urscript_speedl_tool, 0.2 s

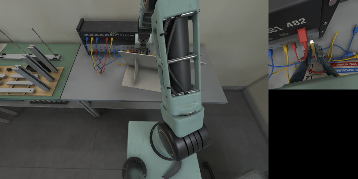R 54 567 622, 1 93 37, 100 0 -2, 13. Base. Camera 1405, 0 87 49, 100 0 0

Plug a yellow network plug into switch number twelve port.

speedl(in_tool([0.005, -0.004, 0.000, 0.00, 0.00, 0.00]), a=5)
rq_move(255)
set_base([0.000, 0.000, 0.00])
